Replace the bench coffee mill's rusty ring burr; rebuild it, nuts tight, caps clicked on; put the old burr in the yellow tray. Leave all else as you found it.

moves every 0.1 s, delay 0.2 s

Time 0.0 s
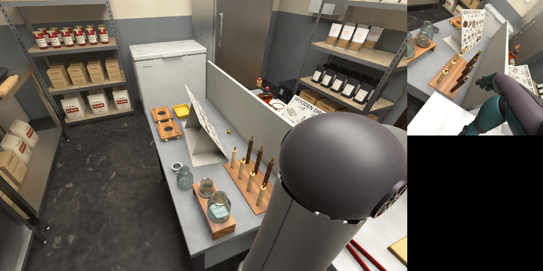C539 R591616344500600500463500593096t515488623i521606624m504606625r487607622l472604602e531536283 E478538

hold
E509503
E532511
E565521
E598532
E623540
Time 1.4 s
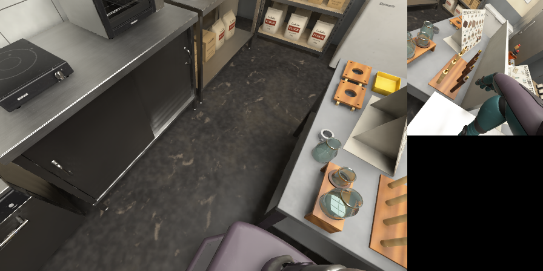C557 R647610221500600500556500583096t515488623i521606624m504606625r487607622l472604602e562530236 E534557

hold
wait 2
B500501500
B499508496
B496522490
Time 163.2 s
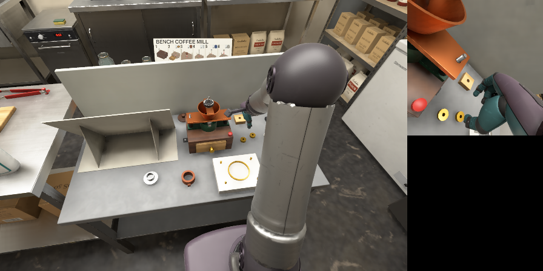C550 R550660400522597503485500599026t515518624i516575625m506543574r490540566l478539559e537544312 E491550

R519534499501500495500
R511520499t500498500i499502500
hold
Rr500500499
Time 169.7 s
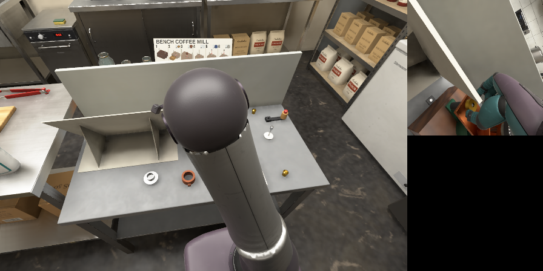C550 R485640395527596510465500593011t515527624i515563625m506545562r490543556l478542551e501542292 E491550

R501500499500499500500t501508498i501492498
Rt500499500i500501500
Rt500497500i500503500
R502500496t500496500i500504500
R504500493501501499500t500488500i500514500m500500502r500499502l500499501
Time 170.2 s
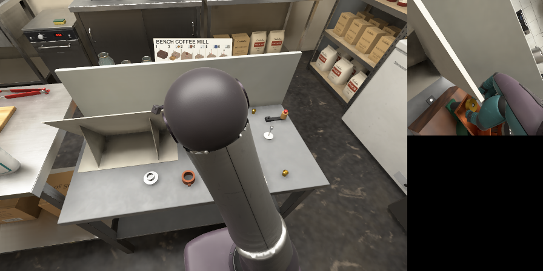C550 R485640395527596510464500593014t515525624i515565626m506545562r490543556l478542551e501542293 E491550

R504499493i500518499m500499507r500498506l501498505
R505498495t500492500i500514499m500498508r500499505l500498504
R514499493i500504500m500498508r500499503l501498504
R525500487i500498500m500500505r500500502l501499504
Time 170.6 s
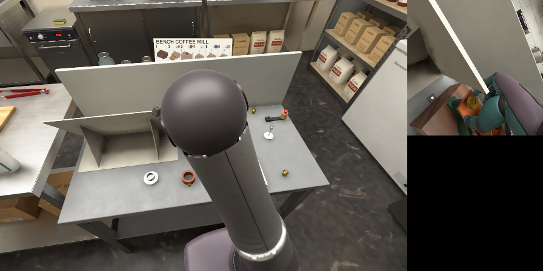C550 R486640393528596511464500593033t515515625i515581625m506544568r490541560l478540554e500541291 E491550

R524500478m500501503r500500502l501499504
R512499472m500501502r500500502l500501503
R493499473r500500502l500500502
R478500480i501495501r500500502
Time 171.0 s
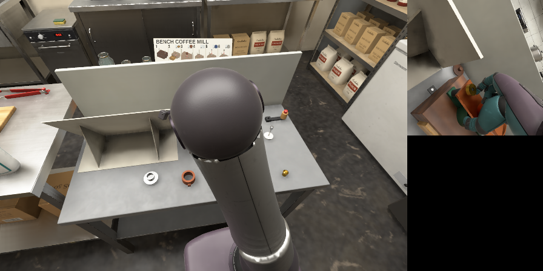C550 R492640388528596511465499594035t515514624i514583625m506544573r490541563l479539558e504538287 E491550

R470500495i503495501r500500502
R470501510
R488501523i501505501r500499501
R507500527i500508501
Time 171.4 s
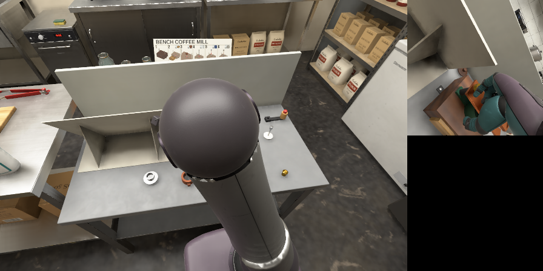C550 R485640385528595511465500594029t515514624i516571625m506544574r490541565l478539560e500539284 E491550

R524500519i499511501
R534500506i498510500
R527500488i498503499
R512499476i499499499
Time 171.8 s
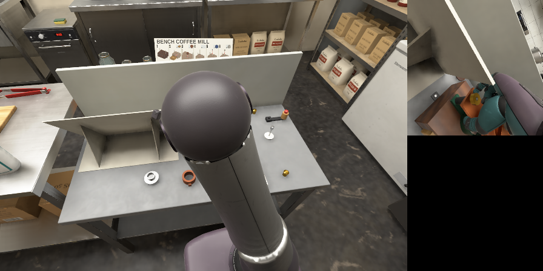C550 R489641391528595511464500593035t515514625i516583626m506544574r490540566l478539560e503540289 E491550

R492500474i499498499
R478500480i500495500
R470500495i502493500
R468501509i502497501
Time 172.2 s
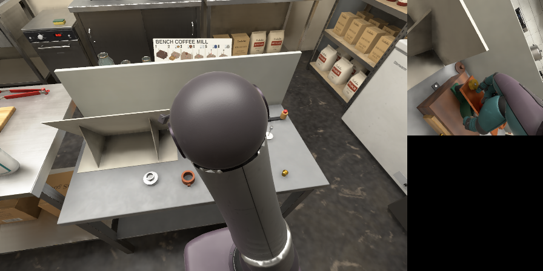C550 R491640384528596511466499594034t515514624i513581625m506544574r490540566l478539560e502538284 E491550

R486501523i502504501
R506500528i501508501
R524500519i500510501
R534500506i498510501
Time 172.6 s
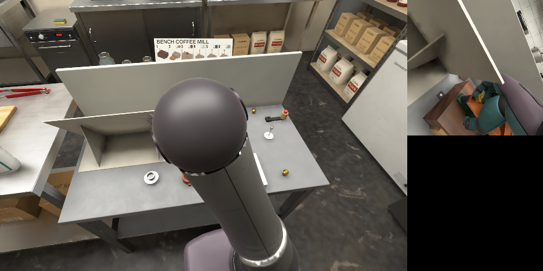C550 R484641389528596511464500593029t515514625i517573625m506544574r490540566l478539560e500540287 E491550

R528500488i498503500
R513499476i498499500
R492500475i499497500
R477500481i500495500
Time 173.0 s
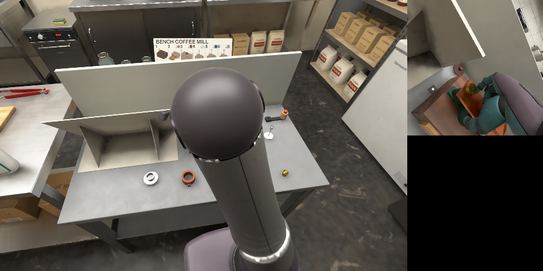C550 R492641388527596511465500594036t515514624i514586626m506544574r490540566l478539560e504538287 E491550

R470500495i503492500
R468501509
R486501523i502505500
R506500528i501508501
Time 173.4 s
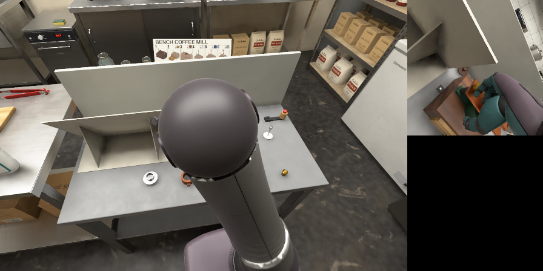C550 R485641385528595511465500594029t515514624i515572625m506544574r490540566l478539560e500539284 E491550

R524500519i499509501
R534500506i498509501
R528500488
R513499476i498498500
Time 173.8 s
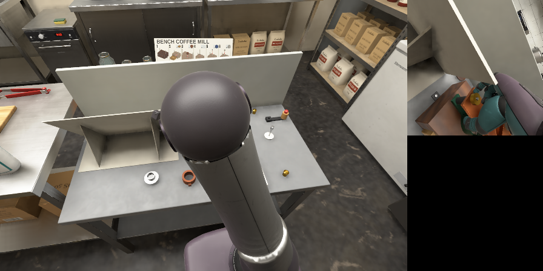C550 R487641391528595511464500593034t515514625i517583626m506544574r490540566l478539560e501540289 E491550

R493499475i499497500
R477500480i500493500
R470501496i502493500
R469501510i502498500
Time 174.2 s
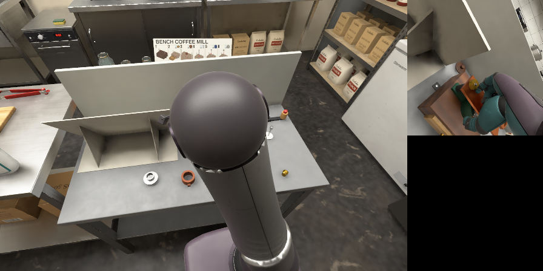C550 R490641384528596510466500594033t515514624i513580625m506544574r490540566l478539560e502538284 E491550

R487501523i502504500
R505500529i501508500
R511499525i500510501
R510498519i498511501
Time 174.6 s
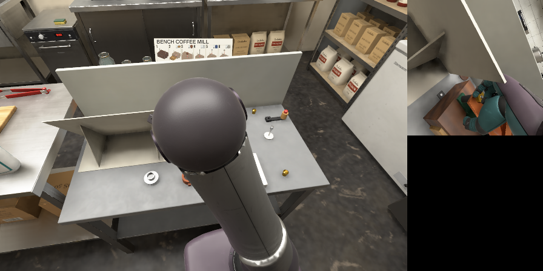C550 R484641389528596511464500593029t515514625i517572625m506544574r490540566l478539560e500540288 E491550

hold
Ri499499500
Ri499497500
R501499500
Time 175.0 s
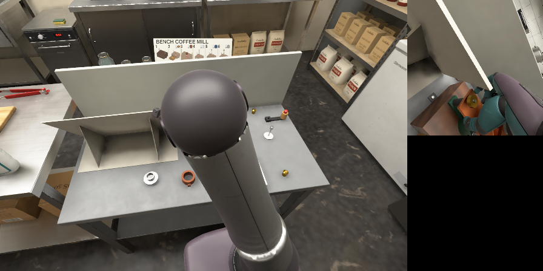C550 R485641393528596511465500594034t515514625i515583626m506544574r490540566l478539560e500541291 E491550

Ri500498500
hold
R508499496
R520499491
R525499483
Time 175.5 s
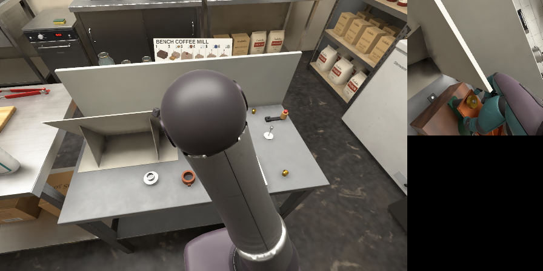C550 R486641393528596511465500593033t515514624i515579626m506544574r490540566l478539560e500541291 E491550

R519500475
R502500472
R485500475
R474500487i501496500
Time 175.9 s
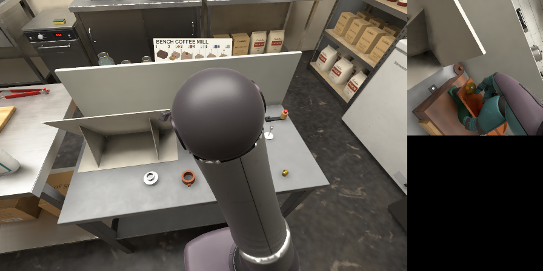C550 R492641388527596511465500594034t515514624i514582626m506544574r490540566l478539560e504539288 E491550

R469501503i502498500
R479501518i502504500
R497501527i501507501
R514499529i500510501
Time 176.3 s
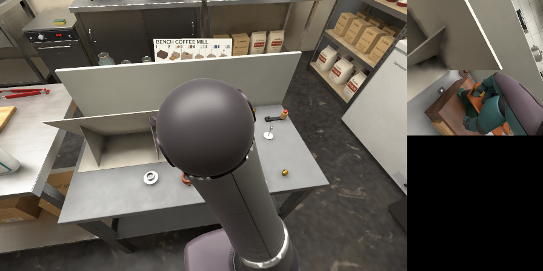C550 R485641385528595511465500594029t515514624i515572625m506544574r490540566l478539560e501539284 E491550

R525499526i499512501
R527499518i498507500
R520499505i499501500
R509498496i499497500
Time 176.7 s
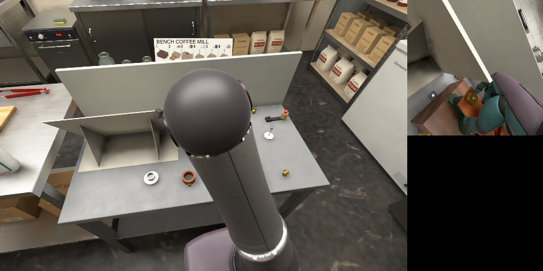C550 R488641393528596510465500594034t515514625i516582626m506544574r490540566l478539560e501541291 E491550

R497499490
R494499484
R501500475
R503499471
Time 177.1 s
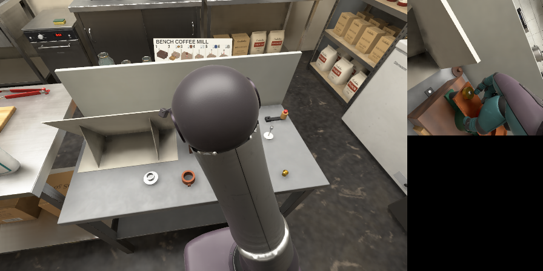C550 R490641392528596511464500593033t515514624i515580626m506544574r490540566l478539560e503540291 E491550

R496500470
R496500474i502489500
R506501478i504486500
R515502494i504489500
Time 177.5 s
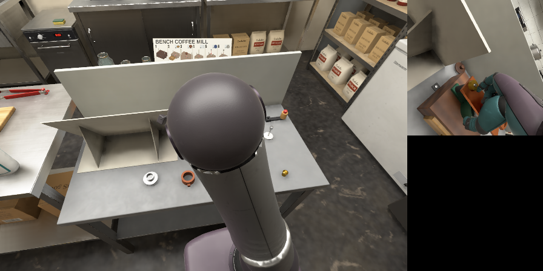C550 R491641383528595511467499594035t515514624i512585625m506544574r490540566l478539560e502538283 E491550

R523500517i501498500
R513500532i500502500
R497499536i499504500
R487499527
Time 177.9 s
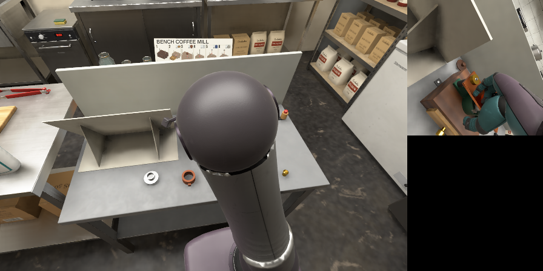C550 R495641386528596511464500593031t515514625i516576625m506543574r490540566l478539560e506538286 E491550

R484498513500501501500
R488499494m500500501
R498499477
R501499471
